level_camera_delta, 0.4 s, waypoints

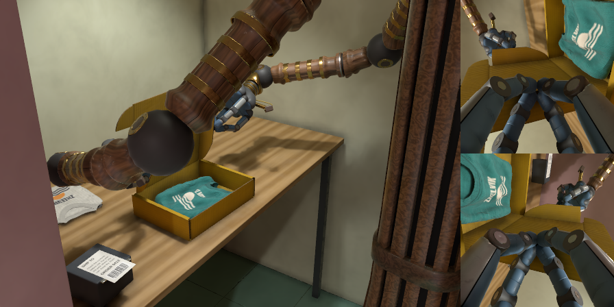R -50 618 1497, -55 31 -77, -64 -75 16, 3, tips 0 -13 178, 13 0 179, 0 10 177, -12 -1 178. L -227 620 1248, 55 31 78, 36 75 -56, 6, tips 0 13 179, 13 0 179, 1 -13 180, -13 0 179. Base. Camera 829, 0 43 90, 100 1 0

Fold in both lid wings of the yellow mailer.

R513511489508495512497t500503499i496500497m500499500r504501499 L514513491508505512501t500499500i499500500m501498501r501500500 B500500500
